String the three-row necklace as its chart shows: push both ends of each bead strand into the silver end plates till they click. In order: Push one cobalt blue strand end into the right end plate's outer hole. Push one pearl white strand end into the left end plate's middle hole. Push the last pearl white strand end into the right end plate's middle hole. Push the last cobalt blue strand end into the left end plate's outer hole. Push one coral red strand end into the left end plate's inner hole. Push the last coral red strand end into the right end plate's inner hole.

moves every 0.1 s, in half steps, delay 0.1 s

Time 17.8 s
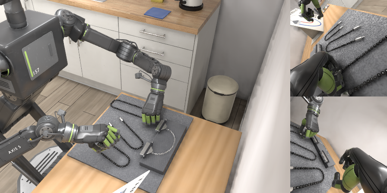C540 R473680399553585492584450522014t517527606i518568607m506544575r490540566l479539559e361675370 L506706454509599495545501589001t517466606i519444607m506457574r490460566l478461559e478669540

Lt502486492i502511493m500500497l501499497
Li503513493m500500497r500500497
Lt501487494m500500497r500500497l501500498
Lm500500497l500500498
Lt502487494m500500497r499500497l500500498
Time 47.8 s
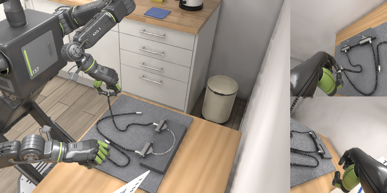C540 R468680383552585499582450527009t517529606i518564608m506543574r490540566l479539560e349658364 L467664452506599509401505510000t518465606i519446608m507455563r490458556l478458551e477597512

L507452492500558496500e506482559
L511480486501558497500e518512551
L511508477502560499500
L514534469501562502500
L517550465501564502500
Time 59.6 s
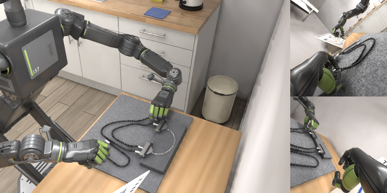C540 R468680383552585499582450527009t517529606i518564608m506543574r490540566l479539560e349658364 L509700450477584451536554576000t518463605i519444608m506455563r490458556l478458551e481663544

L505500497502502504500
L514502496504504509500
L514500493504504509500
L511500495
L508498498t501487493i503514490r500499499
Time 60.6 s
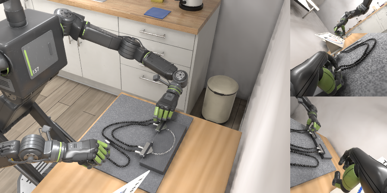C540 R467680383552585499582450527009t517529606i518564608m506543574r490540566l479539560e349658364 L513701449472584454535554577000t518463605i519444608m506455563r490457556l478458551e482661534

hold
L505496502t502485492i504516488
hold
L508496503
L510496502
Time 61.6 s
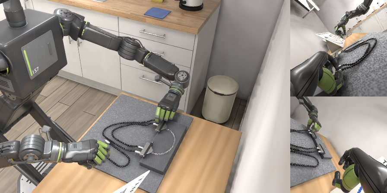C540 R467680383552585499582450527009t517529606i518564608m506543574r490540566l479539560e349658364 L514701448471584454535554576000t519463606i519444608m506455563r490457556l478458551e482660531

L516498506
hold
hold
R501504515502516504500e503530512 L507498506t499486492i504517487
R500508522502534508500e513564527 L502498504
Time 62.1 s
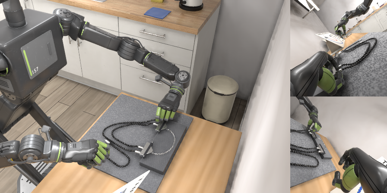C540 R467680383552586499583450526009t517529606i518564608m506543574r490540566l479539560e349658364 L515701448471584454536554576000t520463606i519444608m506455563r490457556l478458551e482659529

R499506525502546510500e527584538 L497498504t499492496i502510494
R497506526502556510500 Lt501500500i500501500
R494508529502564510500 L501494506t501502500i500498500
R492508530503566512500 L502486510t501504501i500496500
R495508531503564512500 L502478514t500502500i500499500
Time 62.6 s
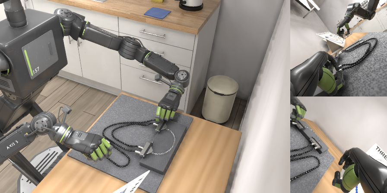C540 R466684390537591480589459481009t517529606i518564608m506543574r490540566l479539560e359680375 L515700448472584454535554577001t521464606i518442608m506455563r490457556l478458551e482660532

R495508531505564511500 L501470520t499505501i499494499m500501502r500501502l500501501
R495506527504550509500e585514535 L500474518t498504501i499495500m500501506r500501504l500502504
R497500517503524505500e544472481 L498486510t498503500r500502507l501503504
R497498504e516446450 Lt498501499i500499500m500500506l501501505
R496500497e506438444 Lm500500506r500500502
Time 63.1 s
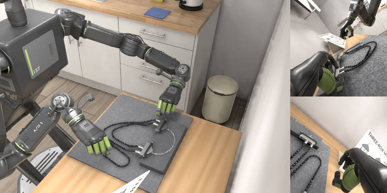C540 R465686396521594472577467445009t517529606i518564608m506543574r490540566l479539560e380687384 L516695452472584454535554577008t519470607i518436608m506457568r490459561l478461555e483658537

Re505438449 Lt499501500r500500502l501500503
Re507436455 Lr500500502l500500502
R499498503e508436461 Ll500500502
Re510436464 Lr500500502
Re510436469
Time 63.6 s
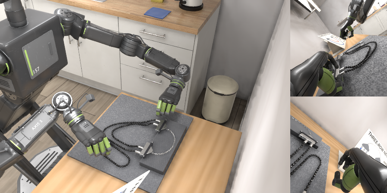C540 R465686395520594471577467445009t517529606i518564608m506543574r490540566l479539560e382670371 L516695452472584454535554577009t518470606i518436608m506457574r490459564l478461559e483658537

Re509438473
R498498501e512438479
Re510440480
Re513440485
R496498502501500502500e515440489
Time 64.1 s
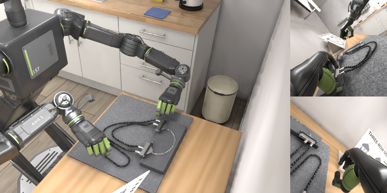C540 R465686395521594472577466445009t517529606i518564608m506543574r490540566l479539560e385653364 L516695452472584454535554577009t518470606i518436608m506457574r490459566l478461559e483658537

Re513438490
Re514436493
Re516436497
R499498503e518438500
Re520438506 Le502498495
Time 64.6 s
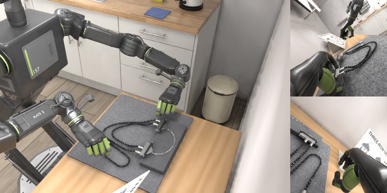C540 R464686395520594472577467445009t517529606i518564608m506543574r490540566l479539560e389636362 L516695452472584454535554577009t518470606i518436608m506457574r490459566l478461559e483658537

Re519438507
R498498501e522438514
Re524432517
R498498501e524430522
R497500504502508504500e533446528 L496490515499494498500
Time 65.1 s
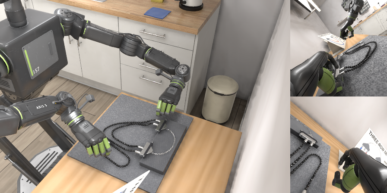C540 R465686395520594472577467445009t517529606i518564608m506543574r490540566l479539560e394618365 L516695452472584454535554577009t518470606i518436608m506457574r490459566l478461559e483658537

R496504511504526505500 L489480536498486492500
R496504520504538505500 L484472554498480487500e487494612
R496508524505544506500 L480472565499474485500e477486624
R496510524508550507500 L474472572500468482500e462480633
R493512523510554506500e556522538 L469472570498468481500e455476623
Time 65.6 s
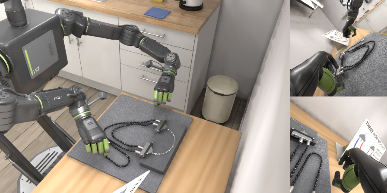C540 R464688399508596472558473423009t517529606i518564608m506543574r490540566l479539560e407614373 L513690464489586450526551582009t518470606i518436608m506457574r490459566l478461559e480657559

R493512523512558506500e553518541 L472478553498476486500
R493512523512562503500e547504542 L482484531498484492500
R493514523512562503500e545494547 L491492513500492496500
R492514521512562501500e534492539 L496498502
R492512521513562498500e527494534
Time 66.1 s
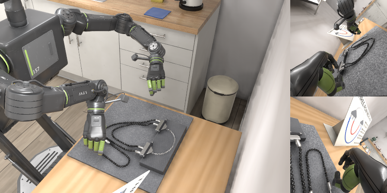C540 R462692407491598484507485401009t517529606i518564608m506543574r490540566l479539560e420616385 L509686474507586449516549586009t518470606i518436608m506457574r490459566l478461559e471651581

R489512523513562498500e524492533
R487512524512562497500e517498523
R489512523514560496500e507514506
R490512520514556496500e506514504
R490510516510546498500e505502506
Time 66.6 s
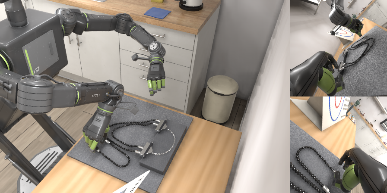C540 R459696414491600503451497413009t517529606i518564608m506543574r490540566l479539560e426616391 L509686474506586449516549586009t518470606i518436608m506457574r490459566l478461559e471651581

R494504510504524500500e503496505
R496498502502506499500e501498502
hold
hold
R497500499
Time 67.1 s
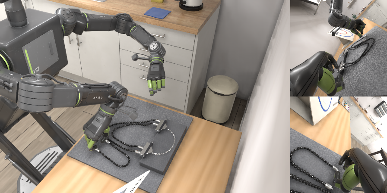C540 R459697416492599507437501422009t517529606i518564608m506543574r490540566l479539560e426616392 L509686474506586449516549586009t518470606i518436608m506457574r490459566l478461559e471651581

hold
R496500497 L496498497
R496500495 L496498495
hold
hold
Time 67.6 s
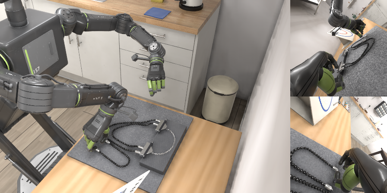C540 R459698416492599507437501422009t517529606i518564608m506543574r490540566l479539560e426616391 L509686474506586449516549586009t518470606i518436608m506457574r490459566l478461559e471651581

hold
R493510499t500501500i500499500
R488520497500498500500t500503499i500497499m500500499r500500499l500500499
R488524497t500501500i500499500m500500501r500501500l501500500
R492524497t500501500r500501500e504508503
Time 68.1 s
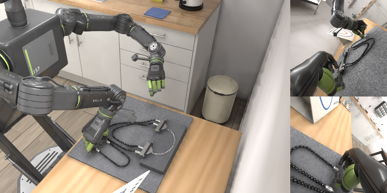C540 R457701415492599507438500422007t518531606i518562608m506543574r490540566l479539559e426617391 L509686474506586449516549586009t518470606i518436608m506457574r490459566l478461559e471651581

R495520498m500500501r500500501e504506505
R496514500e504506505
R496508500
hold
Rt500505500i500496501
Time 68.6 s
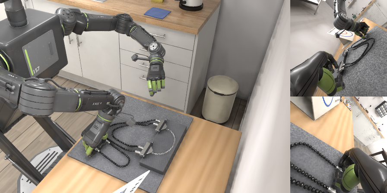C540 R457705415492599507438500421006t517531606i518563607m506543575r490540567l479539560e427619391 L509686474506586449516549586009t518470606i518436608m506457574r490459566l478461559e471651581

hold
Ri500496501
Ri500496500r500500499
Rt500496500i500496500
Rt500500499i500498499m500500499
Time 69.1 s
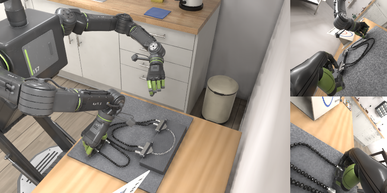C540 R456705415492599506438500422000t517536606i518559607m506543575r490540566l479539560e426619391 L509686474506586449516549586009t518470606i518436608m506457574r490459566l478461559e471651580

Rt501507496i501494497m500500497r500500497l500500498
Rt502513493i503489494l500500497
Rt502513493i503488493m500500497r500500497
Rt501513494i500487493m500500497r500500497l501500497
Rm500500497r500500497
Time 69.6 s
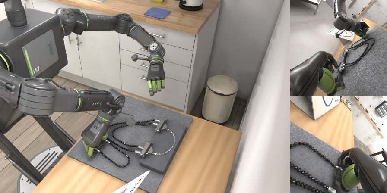C540 R457705415492599507438500421000t517537605i519556606m506543571r490540563l479539557e427619392 L509686474506586449516549586009t518470606i518436608m506457574r490459566l478461559e471651581

Rt502513494m500500497r500500497l500501498
Ri500487492m500500497r500500497l500500498
R499500498m500500497l500500498
R499490498i500487492m500500497r499501498l500501498
R500476500502498499500
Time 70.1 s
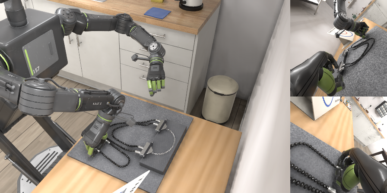C540 R457705415492599507438500421000t517537605i521556607m507543566r491540559l479539553e427619391 L509686474506586449516549586009t518470606i518436608m506457574r490459566l478461559e471651580

R501454502500486500500t503512493m500501498r500501498l500501499
R504434503498474501500
R508418503498462501500
R512408503498454501500m500501499r499502499l500501499e485436510
R512404503496452500500
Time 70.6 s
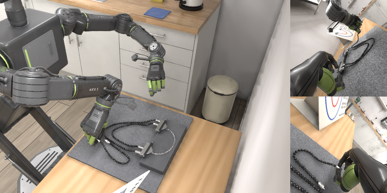C540 R459689416490599504458500409000t519537605i519556607m507544564r490541557l479541552e424610391 L509686474506586449516549586009t518470606i518436608m506457574r490459566l478461559e471651581

R512404506496450500500e475424516
R513404505498450501500e468420517
R512404503498450501500e463432511
R511404504496450500500e460446499
R511406504496450500500e458454496
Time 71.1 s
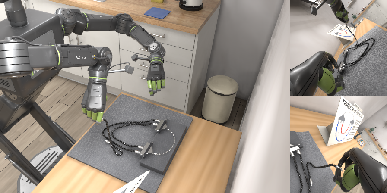C540 R463662417490599496504497400000t519537605i519556607m507545563r490543556l478542551e416590394 L509686474506586449516549586009t518470606i518436608m506457574r490459566l478461559e471651581

R511406504497450499500
R511406504497450499500
R512408506497450499500
R514412507497450499500
R523424507499448498500e464486486
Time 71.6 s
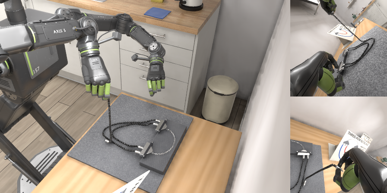C540 R466637418495599489550493414000t519537605i519556607m507545563r490543556l478542551e403580391 L509686474506586449516549586009t518470606i518436608m506457574r490459566l478461559e471651580

R530440508499446498500
R538458511499444498500
R546476513499442498500
R552492515500442500500
R551506518500442500500
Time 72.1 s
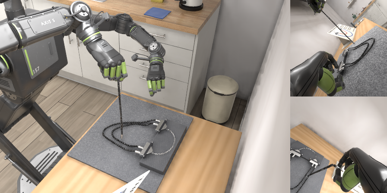C540 R478625421503599487587491451000t519537605i519556607m507545563r490543556l478542551e398580387 L509686474506586449516549586009t518470606i518436608m506457574r490459566l478461559e471651580

R539522521502444499500
R526532523502446499500
R506546526502448499500t501512494i503487491
R489560528501450502500
R476572529501454502500
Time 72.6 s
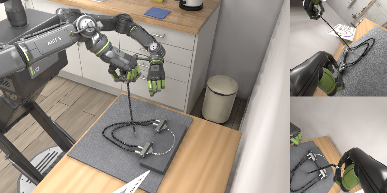C540 R486633428508599489600492500000t519537606i519556607m507545563r490543556l478542551e401591380 L509686474506586449516549586009t518470606i518436608m506457574r490459566l478461559e471651581

R469578532501456502500
R467580533503458501500e498546477
R473580531503460501500e499544480
R485580529502462499500e508550485
R497580526503462496500e515554490
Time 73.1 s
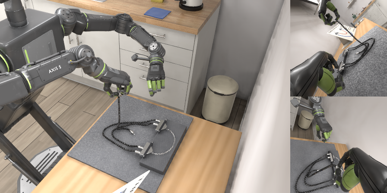C540 R480655437511599493591493540000t518537606i519556607m507545563r490543556l478542551e401603373 L509686474506586449516549586009t518470606i518436608m506457574r490459566l478461559e471651581

R512580525505464496500
R524578522506468495500
R534578521509468491500
R540574519511468490500
R541568512516468488500
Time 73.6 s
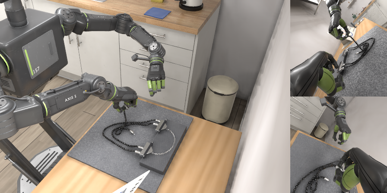C540 R486678444517599503573486567000t519537606i519556607m507545563r490543556l478542551e407620372 L509686474506586449516549586009t518470606i518436608m506457574r490459566l478461559e471651581

R542560504524470484500
R541550498530472484500e500638513
R539542493533472485500e491660528
R537538485533472485500e499644549
R539536484532474483500e514604562
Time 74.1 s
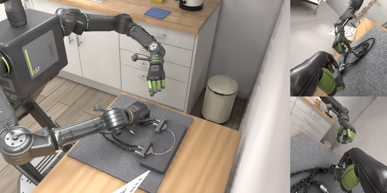C540 R499693445524592532550460577000t519537606i519556607m507545563r490543556l478542551e409651376 L509686474506586449516549586009t518470606i518436608m506457574r490459566l478461559e471651581

R536532487524480486500
R528522489512490492500
R518510491
R506500495
Rt500512494i503486490
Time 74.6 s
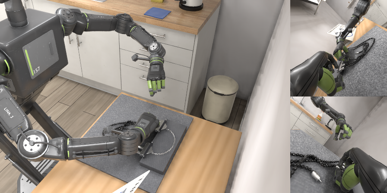C540 R507699442526584548537445575000t519537606i519556607m507545563r490543556l478542551e414666389 L509686474506586449516549586009t518470606i518436608m506457574r490459566l478461559e471651581

hold
hold
hold
R499498498502500499500
R499496498
